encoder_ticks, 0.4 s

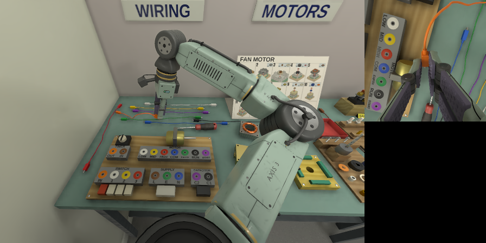R joints 48 100 -68 106 115 -98 139, 660 97 146, -5 22 -97, 97 26 1, 10. Torso joints 619. Base. Camera 238 2 504, 73 2 -69, 2 -100 0
2599,3188,1276,3251,3360,935,3626,10,619,0,0,2048

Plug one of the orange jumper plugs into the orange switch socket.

2650,3042,1326,3434,3451,1096,3723,0,620,0,0,2048
